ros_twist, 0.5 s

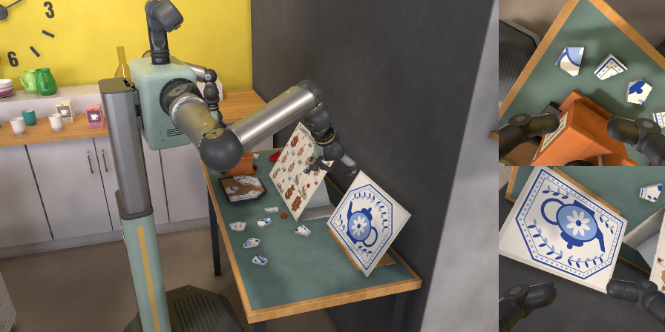R 466 -481 343, 45 14 -88, -47 88 -10, 41, tips 0 -30 130, 23 100 132, 0 28 131, -23 102 129. L 366 441 146, 3 -8 -100, 91 41 -1, 39, tips 0 30 129, 23 -101 131, 0 -26 130, -23 -101 131. Base. Camera -192 -1390 903, 33 84 -44, 92 -38 -3

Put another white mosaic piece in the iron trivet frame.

right_twist: {linear: {x: 0.000, y: 0.000, z: 0.000}, angular: {x: 0.00, y: 0.00, z: 0.00}}
right_gripper: {position: 0.041}
right_thumb: {thumb_x: 0.000, thumb_y: 0.000, thumb_z: 0.000}
right_index: {index_x: 0.000, index_y: 0.000, index_z: 0.000}
right_middle: {middle_x: 0.000, middle_y: 0.000, middle_z: 0.000}
right_ring: {ring_x: 0.000, ring_y: 0.000, ring_z: 0.000}
left_twist: {linear: {x: -0.043, y: 0.006, z: -0.187}, angular: {x: 0.01, y: 0.03, z: -0.59}}
left_gripper: {position: 0.037}
left_thumb: {thumb_x: 0.000, thumb_y: 0.000, thumb_z: 0.000}
left_index: {index_x: 0.000, index_y: 0.000, index_z: 0.000}
left_middle: {middle_x: 0.000, middle_y: 0.000, middle_z: 0.000}
left_ring: {ring_x: 0.000, ring_y: 0.000, ring_z: 0.000}
cmd_vel: {linear: {x: 0.000, y: 0.000}, angular: {z: 0.000}}
